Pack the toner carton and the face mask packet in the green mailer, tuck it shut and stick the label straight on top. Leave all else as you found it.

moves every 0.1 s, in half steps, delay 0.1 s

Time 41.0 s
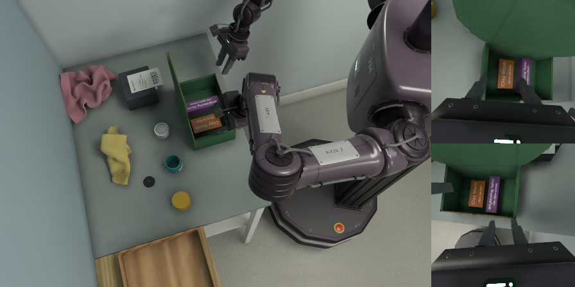C566 R502755428464590475456507589032e575666497 L497759382446581524476458587065e529669298

R505508433500508506500 L515480433551488506500e596532337
R505506431500508506500 L507478433554484494500e617548349
R505508429500506506500 L497480436551480484500e625556379
R505510431500506506500 L492480438549480478500e616552411
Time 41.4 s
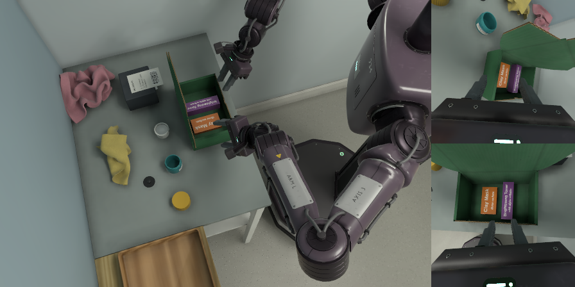C566 R503758413459589478461505592032e565667488 L499754368443568546465429561065e554678266

R503508434500508506500 L486482443546480473500
R505508435502508504500 L482484447542480467500
R505508433502506504500 L482484449540480465500
R505508433500506506500 L482484451540480465500
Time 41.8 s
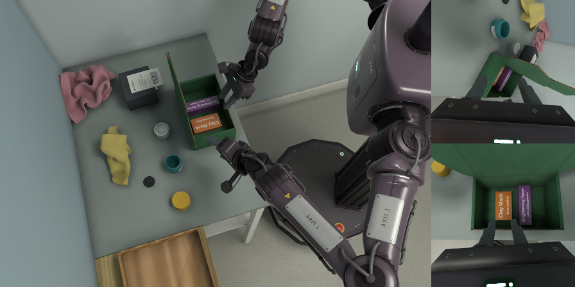C566 R503760398455587481466502594032e555668476 L495751356450563559440425529065e572683256

R505508433500506506500 L479484455540480465500
R505508435500506506500e467506430 L475484462539482463500
R504514444500506506500 L470486470539482461500
R501520456500506504500 L464486479537484461500
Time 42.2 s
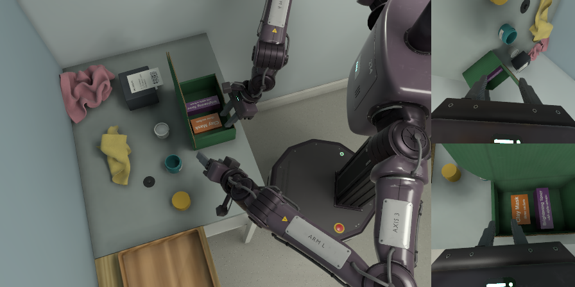C566 R504762383450585484470500595032e548670461 L489747346458556571419442498065e577684254

R498528472500504502500 L455490491535486459500
R497532488 L448492502533488455500
R496532496 L443494512531490454500
R496530500 L441494520531490456500
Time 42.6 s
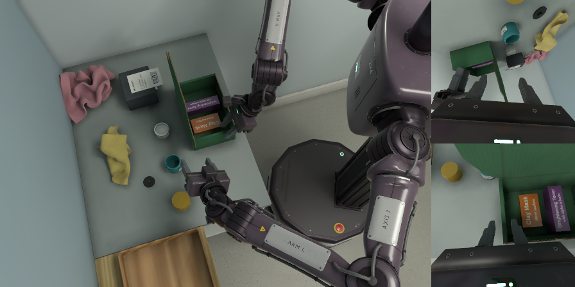C566 R503769379449585485472500596032e546675455 L478746346468549581406475478065e566683258

R498528500 L449494520525492464500
R498524500 L463496513520494472500e450500528
R500512500 L480494507511496485500e471500520
hold
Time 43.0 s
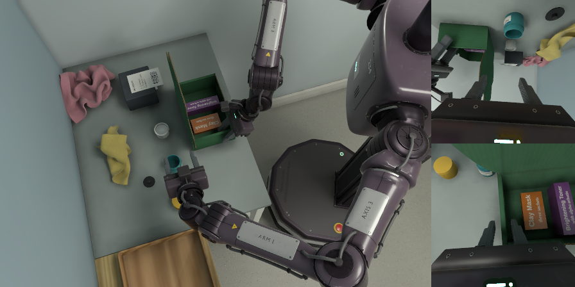C566 R502775379449585485472500596032e545678454 L468745349475542587404500472065e556683264

R504498502 L502498502500500500500
hold
hold
hold
hold
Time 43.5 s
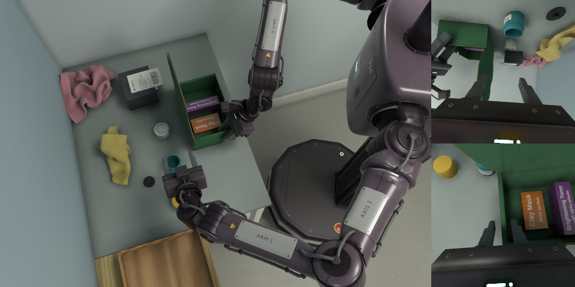C566 R502775379449585485472500596032e545678454 L468745349475542587404500472065e556683264

hold
R502498504 L504496504
hold
L502498502
hold
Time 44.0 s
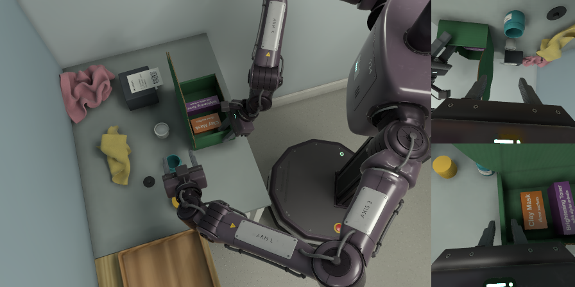C566 R502775379449585485472500596032e545678455 L468745349475542587404500472065e556683264

hold
R502498502500500500468 L502498502500500500487
R502498504
hold
L502498504
L501498520
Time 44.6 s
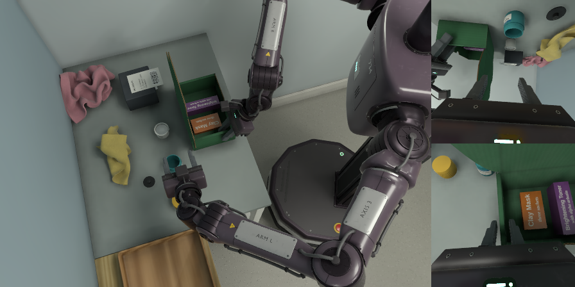C566 R502774379449585485472500596010e545678455 L468745349475542587404500472052e556683264

L499496538
L500496548
L506496550
L525498540500498500500
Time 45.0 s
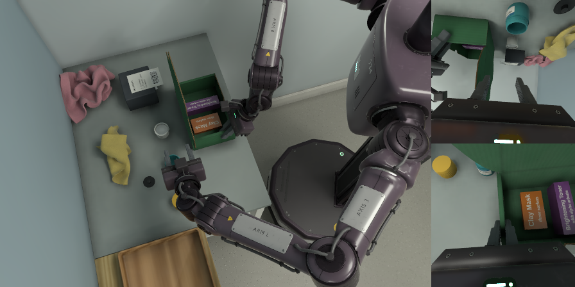C566 R502775379449585485472500596009e545678455 L468745357475542587404500472052e552684267

L542498531
R502500502500500502500 L546498531
L543498537
R502500500 L533498546e490494507
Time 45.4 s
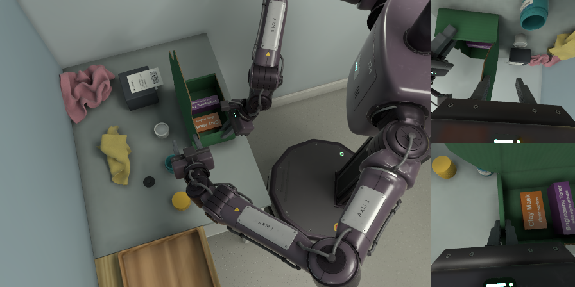C566 R502774380449585486472499596009e545678455 L476745364474542587404500471052e555684265

R502500500 L524498550
L514496557
L505496562
L494494559
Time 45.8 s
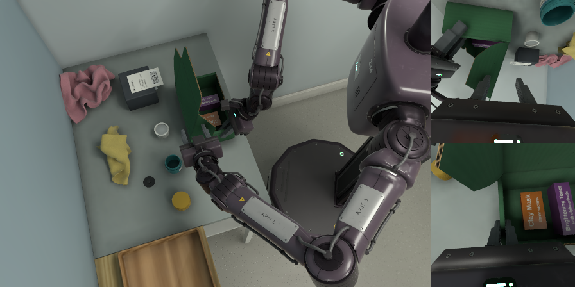C566 R501774380448584486473499596009e545678455 L479746374474543587404500471052e550684268

L486496553
L483498543
L487498535
L491498521
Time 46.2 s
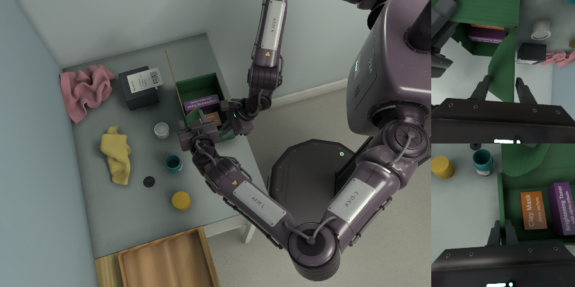C566 R501775380449585486472499596009e545678455 L476745385474542587404500472052e544685274

hold
hold
hold
R504500498498498500515 L502498502500500500460
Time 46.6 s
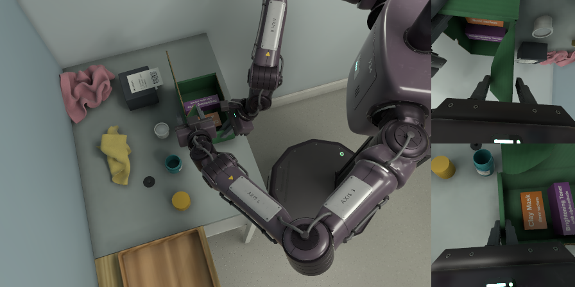C566 R501775380449585486472499596009e545678455 L475745386474542587404500471052e543685275

L502498502500500500460
L502498502500500500460
hold
L502498502
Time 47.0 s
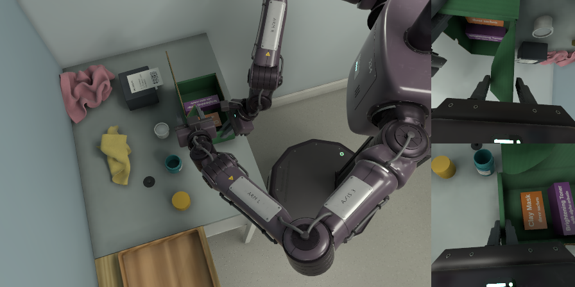C566 R501775380449585486472499596009e545678455 L475745386475542587404501472039e543685275

L502500502498500500461
hold
L504498502500500500500
R502494504
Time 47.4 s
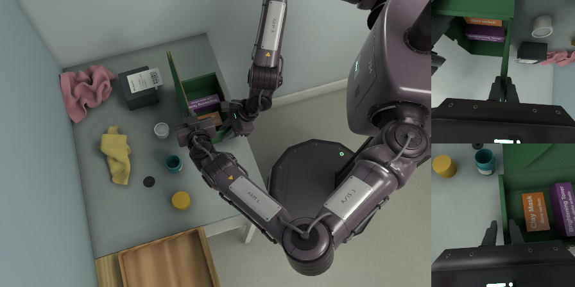C566 R502775379449585485471500596024e545678455 L475745386475543587404500472009e543685275

R504474504 L500498502
R507454508500500496500 L498498500
R500444522499494492500 L496498500
R489442541499490490500 L496498500
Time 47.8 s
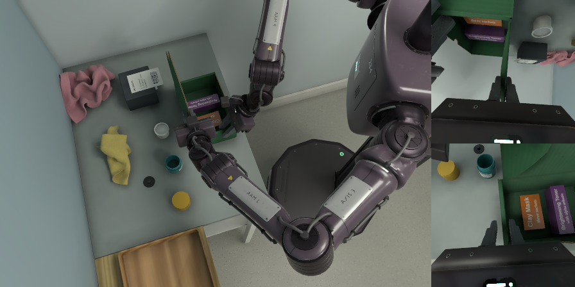C566 R502767381452586484470501595024e547673459 L475745386475542587404501472008e543685275

R475452564499484488500 L494498500
R464466579497480486500 L494500500
R460470585495478486500
R460468585495480488500e534484552
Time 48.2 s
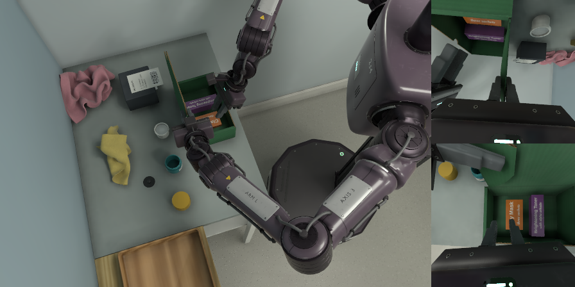C566 R494758397463590476457506590024e554668474 L473745386475542587404501472008e542685276

R462462581495482490500e531480540
R462458579495482492500
R462456581495484492500
R464452579496486494500
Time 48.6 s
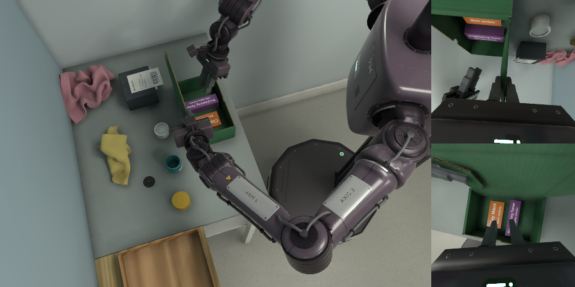C566 R486749415473591469446513583024e561664482 L473745386475542587404501472008e542685276

R463450577496488494500
R463450577496488494500
R463450577494488494500
R465452573496488494500
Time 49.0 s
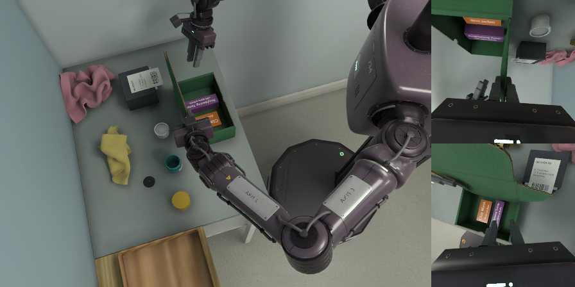C566 R477738432480591463439519577024e563661483 L473745386475542587404500472008e542685275

R472460560498490496500
R481470543498492498500
R492482523
R499494508
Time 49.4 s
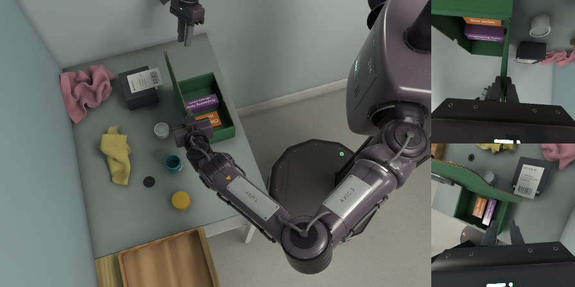C566 R472732442485590460435521573024e561658479 L473745386475542587404500472008e542685275

R502500500500500500500
hold
R502500500500500500476 L504500500500498502500
R492500499 L508500501499498508500
R482500497500500498500 L512500503495500512500e500494500
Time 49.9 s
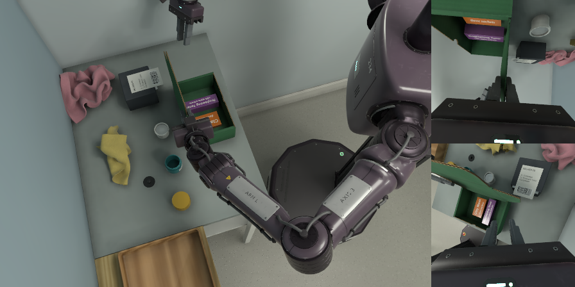C566 R471732442485590460435521573024e560658477 L474745386474542587404499471008e543685275

R475502494 L516500503495500516500e496492502
R471502494502500498500 L516502505493500519500e500496500
R472502496502500498500 L518502505493500519500
R471500494502500498500 L518504505493500519500
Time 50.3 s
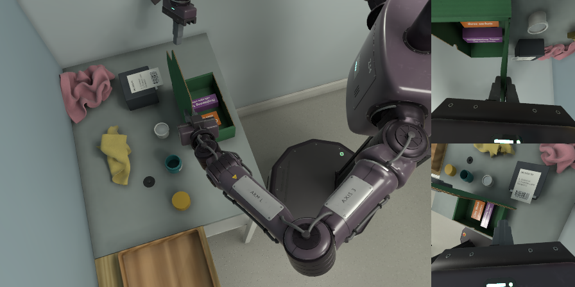C566 R465732441487591460435522573000e553660467 L477745387468542585405486471008e544684274

R475508494 L516504505493502519500
R479518493500500498500 L516504505495502516500
R490532495 L512504503497500512500
R500544496 L508502501499500508500
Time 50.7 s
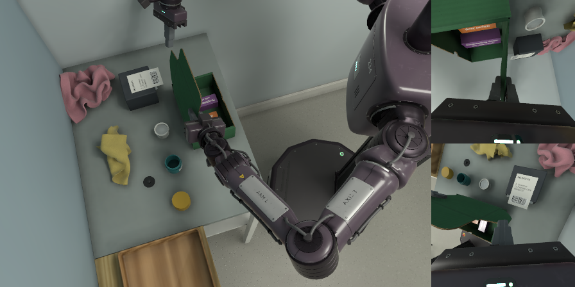C566 R459736439489591460435524573000e548665459 L479746388463541583408473472008e545685273

R510550501500500504500 L508502501498500504500
R520550503499500508500 L506502502498500504500
R535542508495500512500 L506502502
R549532508493500519500
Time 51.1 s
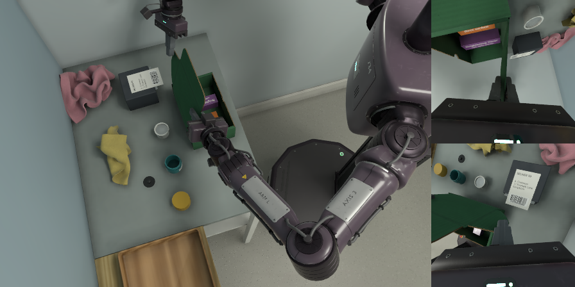C566 R461746439485590460434521572000e552669470 L480746388461540583409469473008e545685273

R554522500493500521500
R555516488493500521500
R552514474495500516500 L502502500498498502500
R548514466497500514500 L504502500496498504500
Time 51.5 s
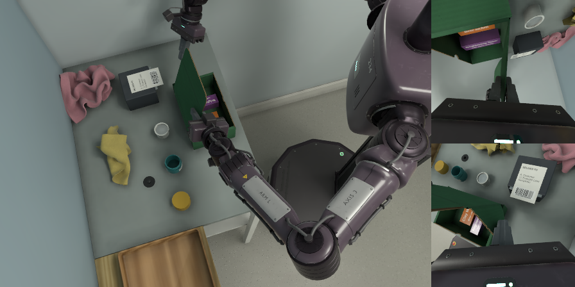C566 R472751438471585456432514572000e565672489 L481747388462540583409469473008e545685273

R540516467495498512500 L508504501495498510500
R532516476495498514500 L512508503493498519500
R525516488493500519500e530516528 L518510505492498525500
R518516497491500521500 L521514507492498527500
